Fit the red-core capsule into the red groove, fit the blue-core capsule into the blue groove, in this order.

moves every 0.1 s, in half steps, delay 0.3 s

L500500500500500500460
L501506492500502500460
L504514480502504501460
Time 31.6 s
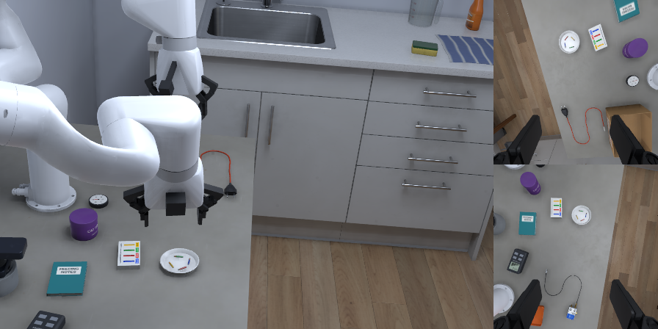C531 R481672496496594535599499514089e386603429 L477668591507599487404511525089e369607628

L507534460506510500500
L512554439509518499460
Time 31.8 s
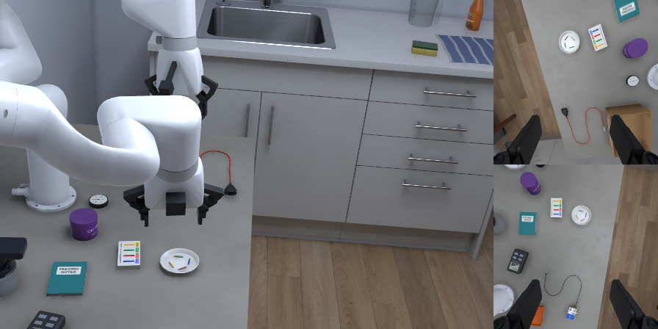C531 R481672496497594535599499514089e386603429 L477668591507599487404511525089e369607628

L514576422511526493460
L515588417510532482460
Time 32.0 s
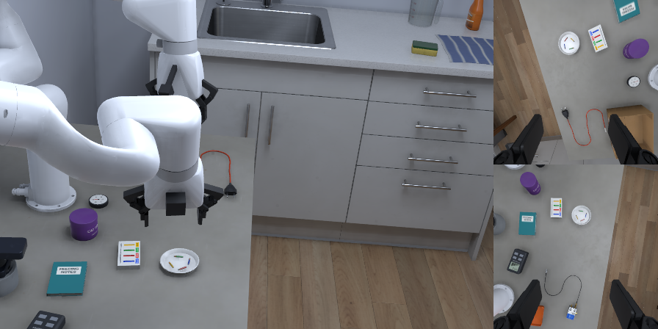C531 R481672496497594535599499514089e386603429 L478670589507599487404510527082e370607627

L517596417505536468460
L519600420498538457460
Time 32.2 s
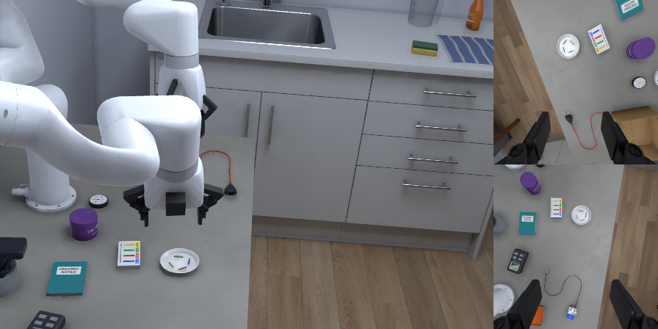C531 R480672496496594535599499514089e386603429 L479677582506599491407509535065e374605626

L515600423498540463466
L510600425503542478500
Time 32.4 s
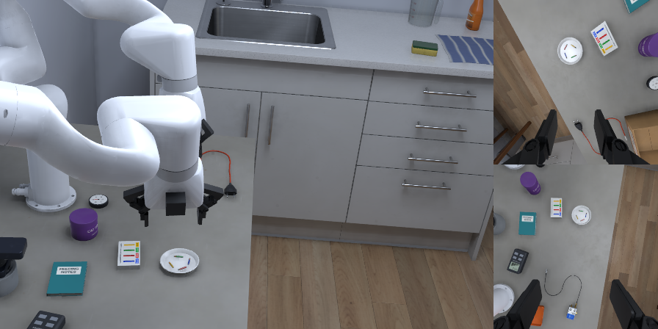C531 R480672496496594535599499514089e386603429 L481686573512599493412514546047e379604623

L509602429512540502500
L508606437519536525500
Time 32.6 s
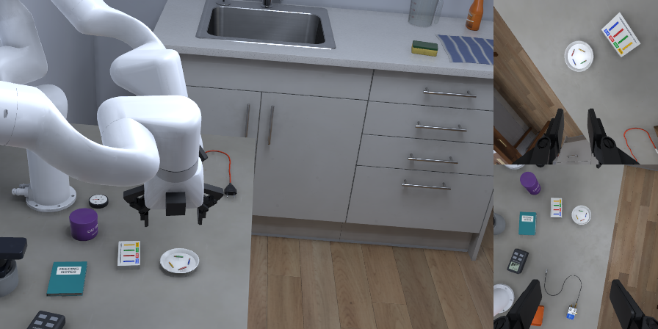C531 R480672496497594535599499514089e386603429 L483697565525596490423526557029e381603621

L510594446520530534500
L505584455518524534500
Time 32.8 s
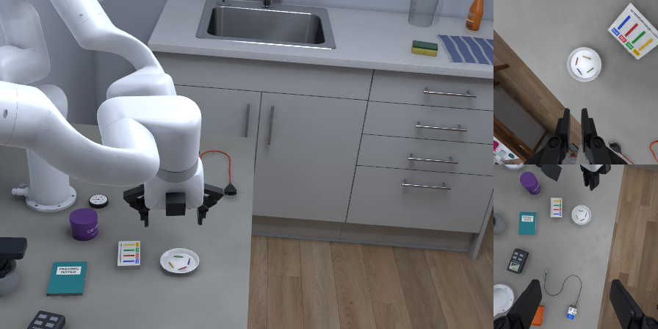C531 R480672496497594535599499514089e386603429 L484707557528595488433528569011e388601616

L503562465511516523500
L501544477506510513500
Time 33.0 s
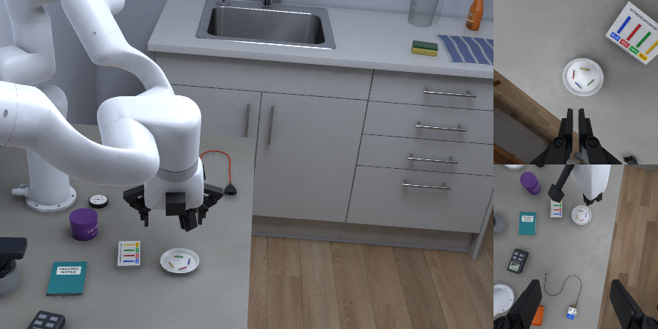C531 R480672496497594535599499514089e386603429 L485718551516599493440515578007e399601605

L501526490
L500510494499502502500
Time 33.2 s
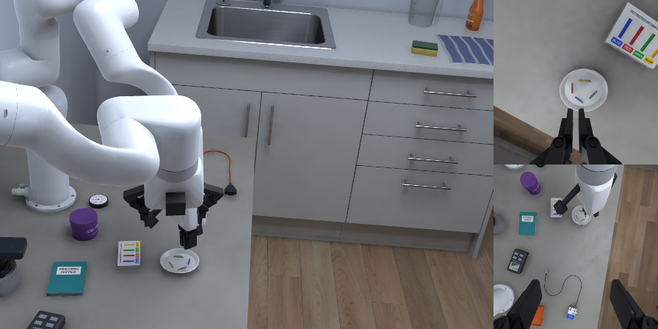C531 R480672496497594535599499514089e386603429 L485726546504600499445503584007e409603594

L501502498
hold
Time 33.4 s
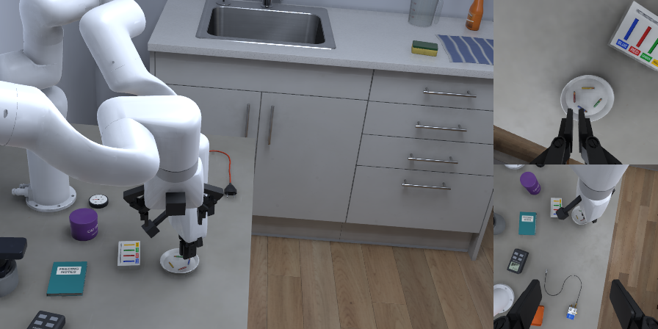C531 R480672496497594535599499514089e386603429 L485730545500600501447500585007e413606588

hold
L500500500
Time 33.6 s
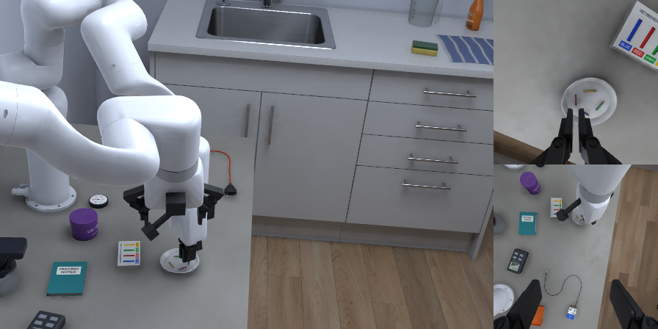C531 R481672496497594535599499514089e386603429 L485731544500600500448500585007e414606587

L495504496
L489508494500498500500
L485516493500494500500
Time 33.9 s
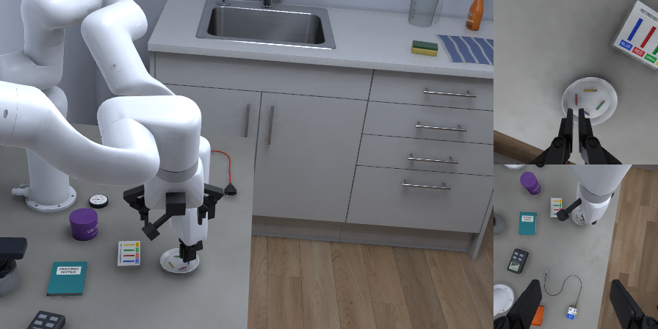C531 R480672496496594535599499514089e386603429 L485731544500600500448500585007e414606587

L489520496501492498500
L492524497500494500500
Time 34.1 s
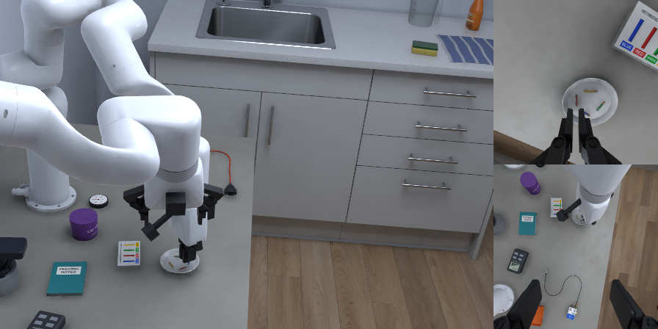C531 R480672496496594535599499514089e386603429 L485731544500600500448500585007e414606587

L496524499500496500500
L500518500
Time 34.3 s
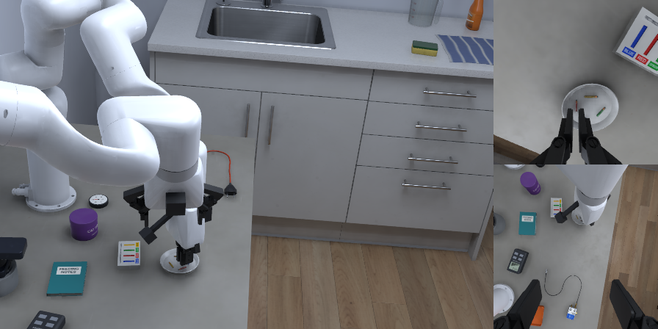C531 R480672496496594535599499514089e386603429 L483733543500600500445500584007e414607586

L498512499
L500506500
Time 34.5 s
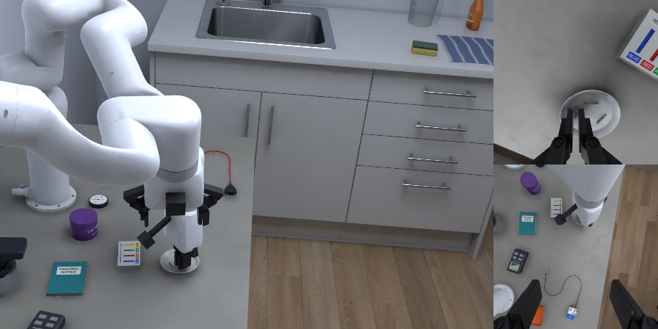C531 R480672496496594535599499514089e386603429 L483736543500600500444500583007e415607585

hold
L500502500
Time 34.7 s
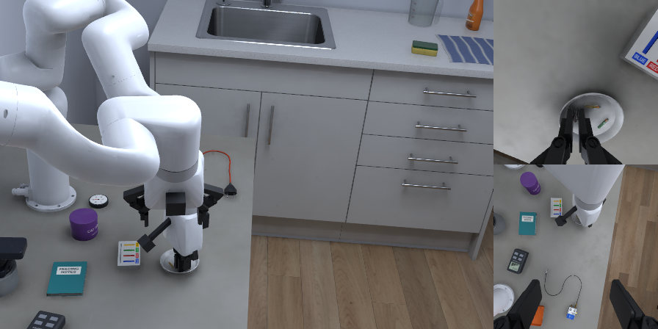C531 R480672496496594535599499514089e386603429 L483737543500600500443500582007e416608584

hold
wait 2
L500500500500500500495
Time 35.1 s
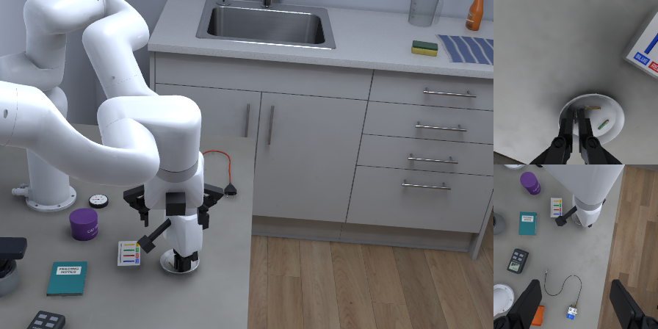C531 R480672496496594535599499514089e386603429 L483738543500600500443500582007e416608584

hold
hold
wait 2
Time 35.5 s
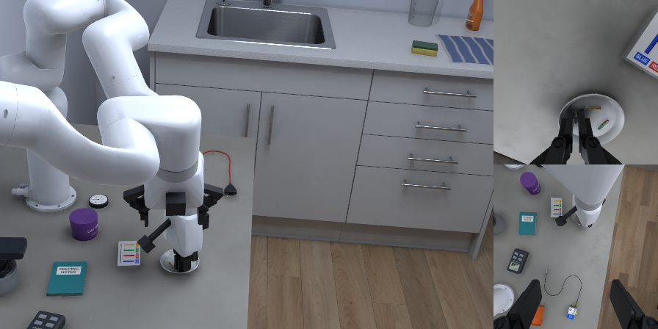C531 R480672496496594535599499514089e386603429 L483738543500600500443500582007e416608584

hold
hold
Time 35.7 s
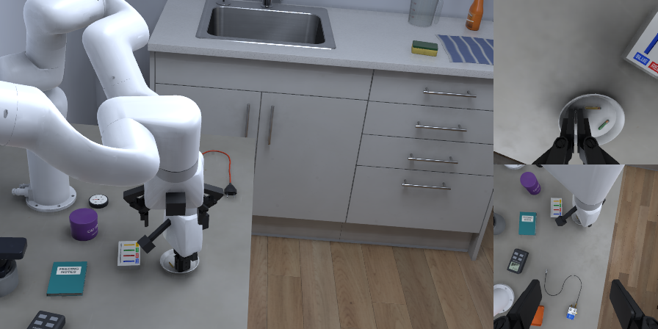C531 R480672496496594535599499514089e386603429 L483738543500600500443500582003e416608584

hold
hold
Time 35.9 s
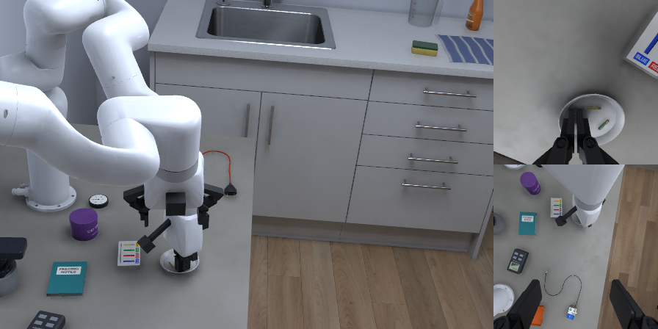C531 R480672496496594535599499514089e386603429 L483738543500600500443500582003e416608584

L500492500
L497482501
L491472503497504497500
L473468506494508492500
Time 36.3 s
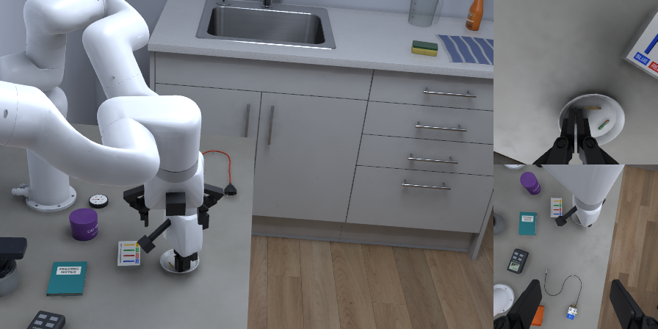C531 R480672496496594535599499514089e386603429 L482738543500600500443500582003e416608584

L448470510486522478500
L421476516479536468500
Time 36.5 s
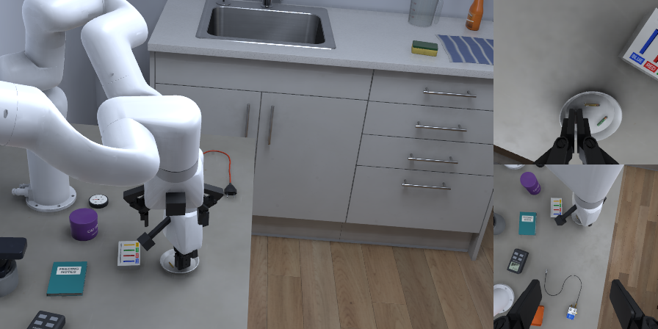C531 R480672496496594535599499514089e386603429 L482735543501600500443501582003e415607585

L403490520486544474500
L403500520499544489500
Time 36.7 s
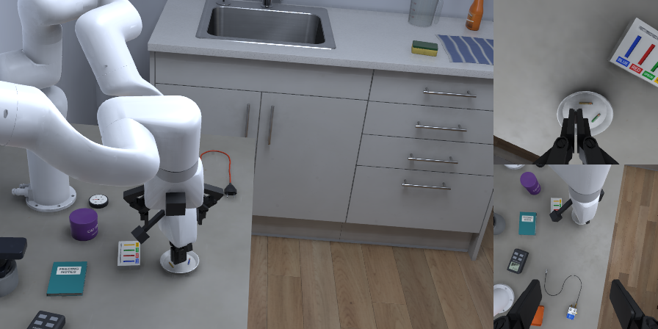C531 R480672496496594535599499514089e386603429 L479731543505600497447505585003e412605589

L416512518515538511500
L430520519525528527500
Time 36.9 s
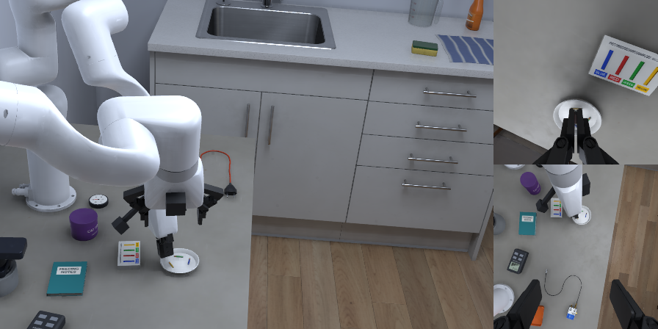C531 R481672496496594535599499514089e386603429 L470729546515598488461517591003e404602597

L453520509521518524500
L473518506514510515500
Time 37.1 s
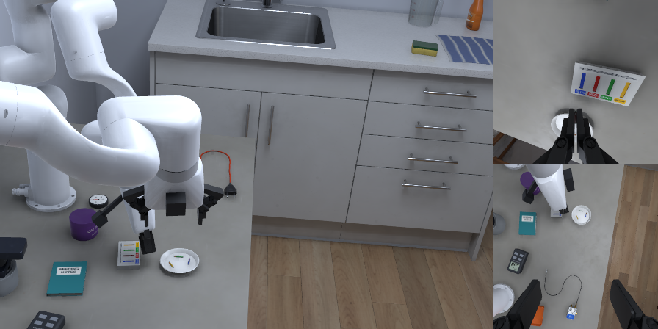C531 R481672496496594535599499514089e386603429 L460730547516598487476516596003e398601604

L489514502506506508500
hold
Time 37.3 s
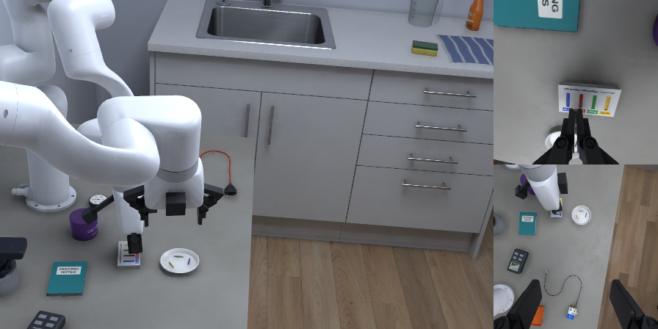C531 R480672496496594535599499514089e386603429 L454732549505600495484506599003e397601605

hold
hold
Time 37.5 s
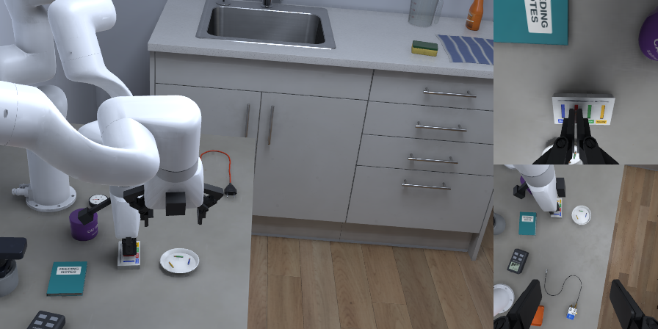C531 R480672496496594535599499514089e386603429 L451734549501600499487501599003e398601603

L500504500503500499500
L500506500
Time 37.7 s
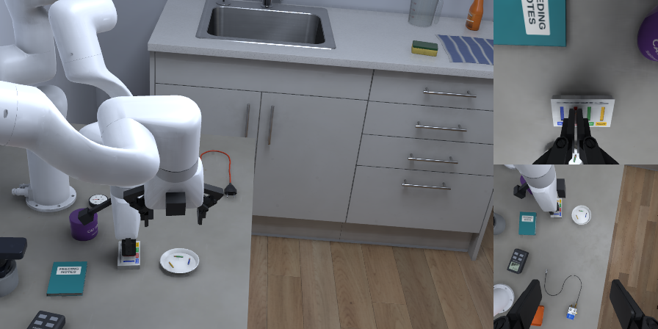C531 R480672496496594535599499514089e386603429 L451734550500600499487501599003e399601602

L500506500502500501500
L501502498502500501510
L500502500500500500503
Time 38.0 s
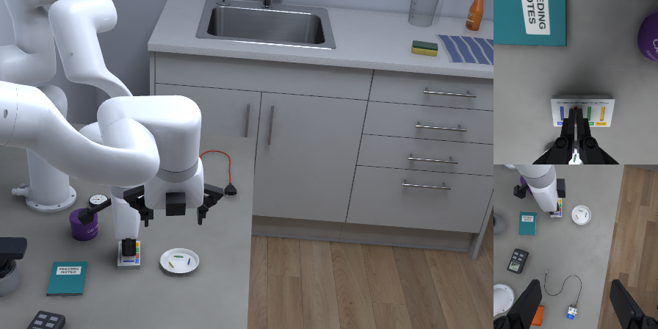C531 R480672496496594535599499514089e386603429 L451734550500600500487501599003e399601602

L500500500500500500500
hold
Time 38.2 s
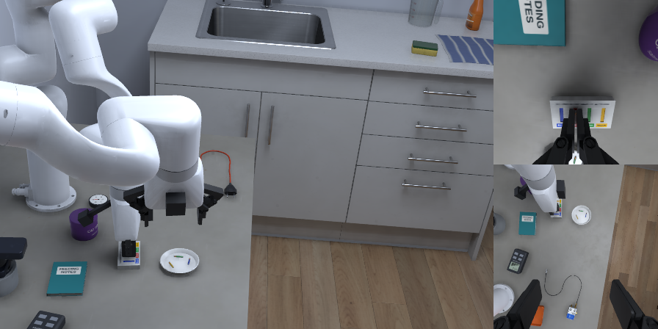C531 R480672496496594535599499514089e386603429 L451735550500600500487500599003e400601601

hold
hold
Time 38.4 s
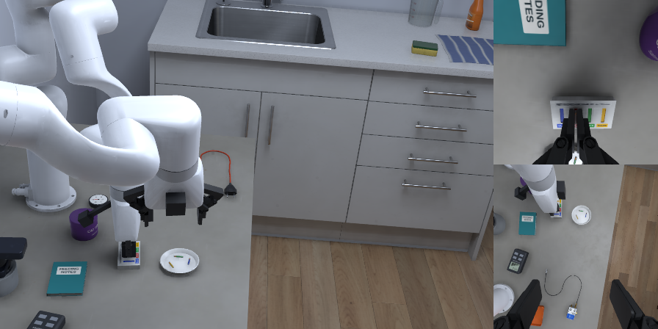C531 R480672496496594535599499514089e386603429 L451735549500600501487499599004e400601600

hold
hold
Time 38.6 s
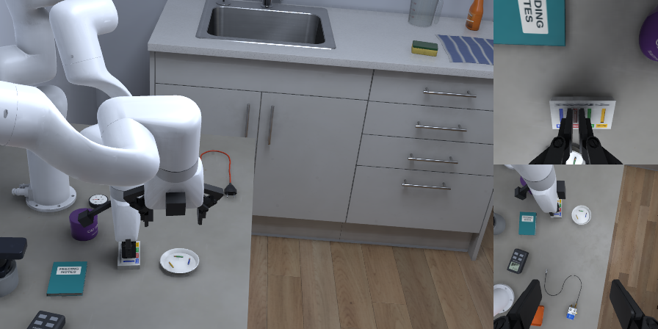C531 R480672496496594535599499514089e386603429 L451735550500600501487499599008e400601600

L500492500
L502484501
L509478499499496497500
L519478500495488496500
L540478501485468487500
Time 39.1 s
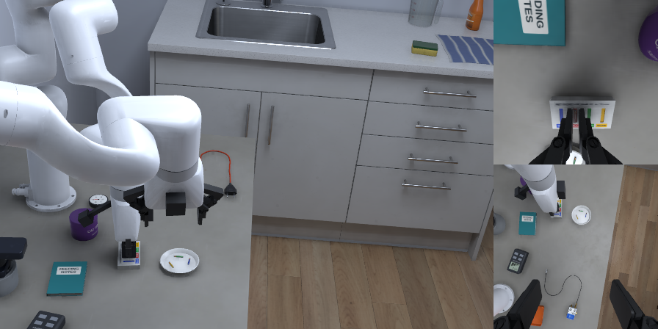C531 R480672496496594535599499514089e386603429 L451735550500600501487499599008e400601601

L558480503476448477500
L566484503472432478500
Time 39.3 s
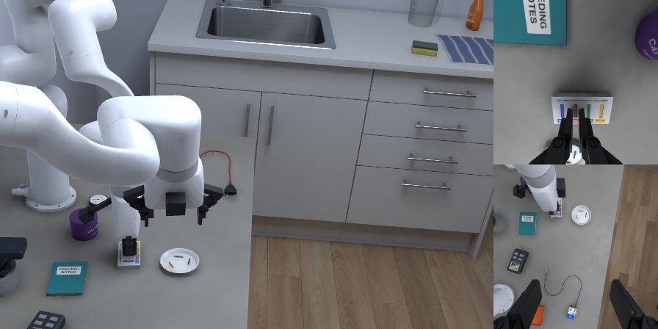C531 R480672496496594535599499514089e386603429 L452733550501600500486500599008e398601603

L566486503470422483500
L568492504474416495500
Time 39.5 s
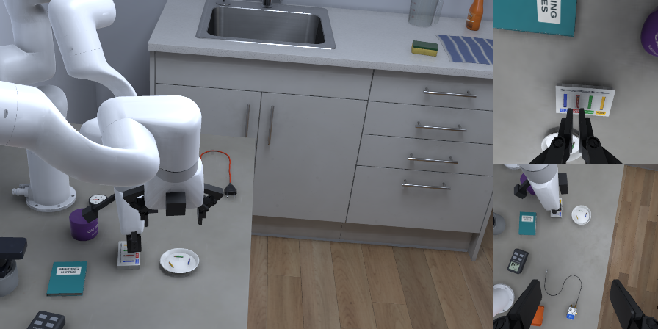C531 R480672496496594535599499514089e386603429 L456730550505600496477505597008e397601605

L566496505480418508500
L566498505493422521500
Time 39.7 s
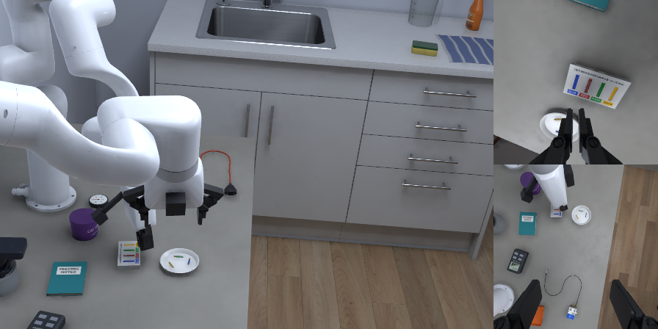C531 R480672496496594535599499514089e386603429 L462728550515598489456517588008e397601606

L561502506505428529500
L551506505513444532500
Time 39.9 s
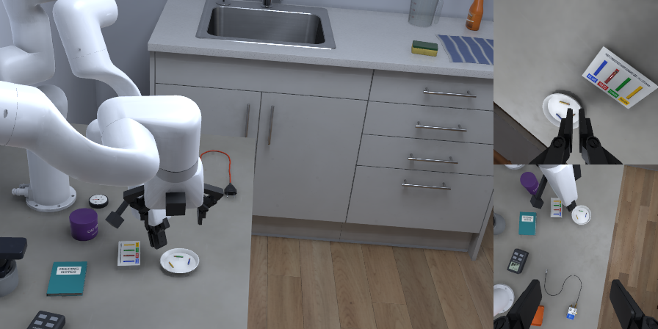C531 R480672496496594535599499514089e386603429 L469727550521597484432526568008e398601604

L540510505516458529500
L528512503512472521500
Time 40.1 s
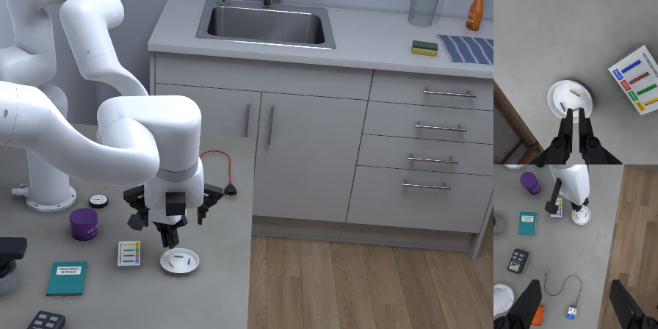C531 R480672496496594535599499514089e386603429 L477727551518597486414523545008e402601601

L515512501507484511500
L508510503
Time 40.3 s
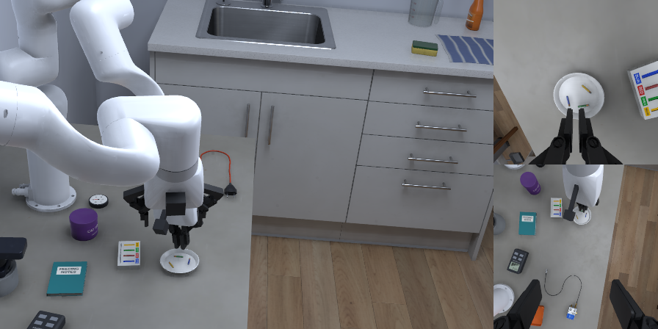C531 R480672496496594535599499514089e386603429 L482728551509599493404511526008e407603596

Le499502489
hold
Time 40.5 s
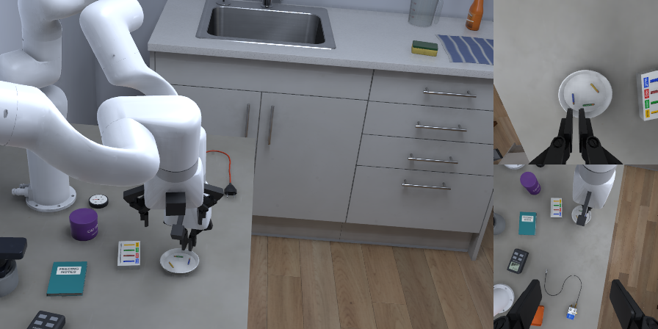C531 R480672496496594535599499514089e386603429 L485729552502600499401502515008e412604593

L498500499500500500500
hold
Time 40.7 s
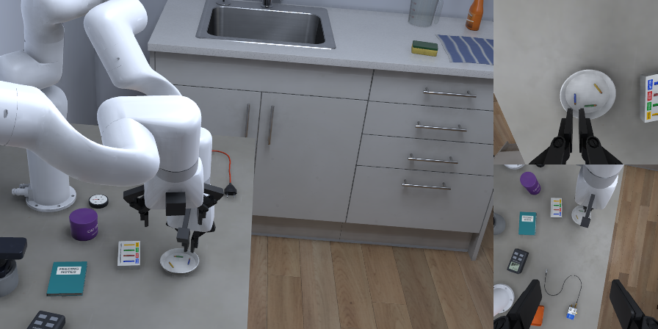C531 R480672496496594535599499514089e386603429 L486730552500600500401500512008e414605591

hold
hold
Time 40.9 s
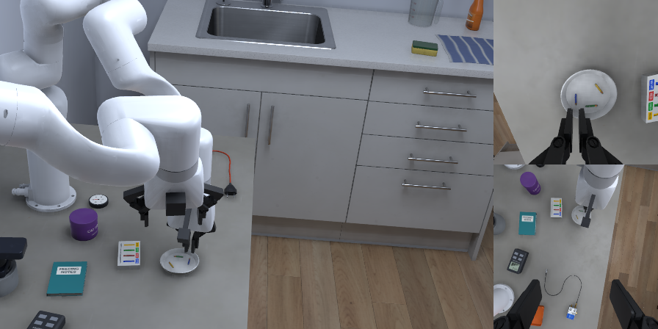C531 R481672496496594535599499514089e386603429 L486730552500600500401500512008e413605590

L499502491
L497506484
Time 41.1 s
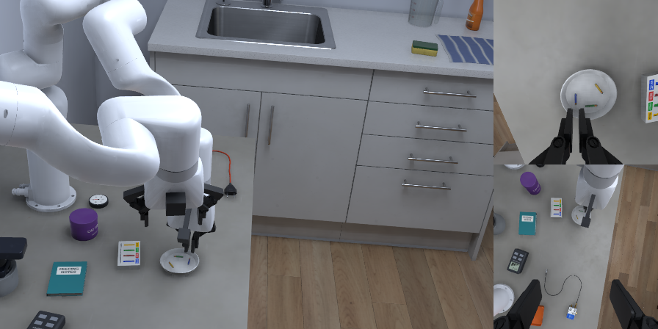C531 R480672496496594535599499514089e386603429 L486730552500600500401500512008e413605590

L497514478501498498500
L498522480501496498500
L498526487500496500500
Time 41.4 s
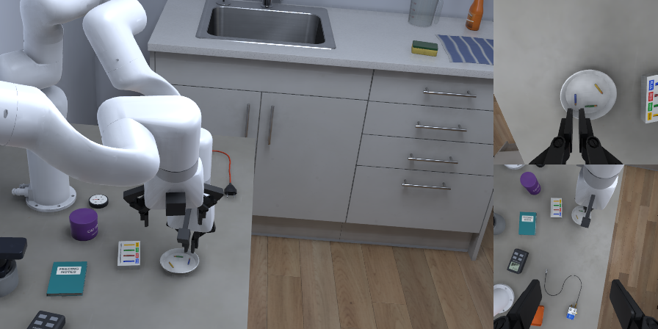C531 R480672496496594535599499514089e386603429 L486730552500600500401500512008e413605590

L499524496
L500520500
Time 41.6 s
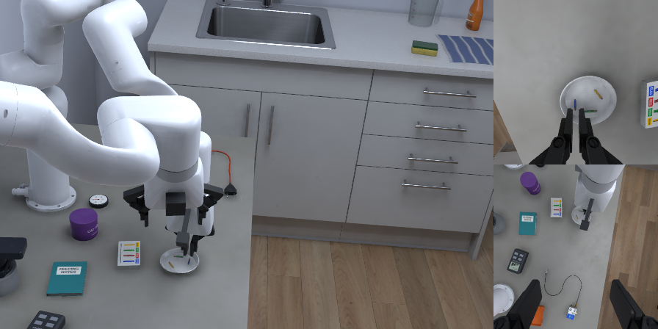C531 R480672496496594535599499514089e386603429 L486732549500600500401500511008e414606589

L500514500
L500508500
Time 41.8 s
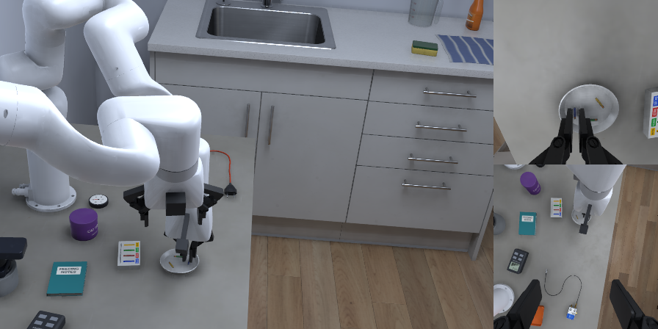C531 R480672496496594535599499514089e386603429 L485734548500600500400500510008e415607587

L500504500
hold
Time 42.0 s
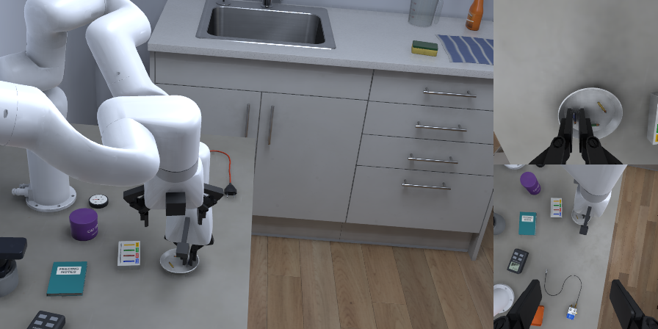C531 R480672496496594535599499514089e386603429 L485737547500600500400500509008e417608586

hold
hold
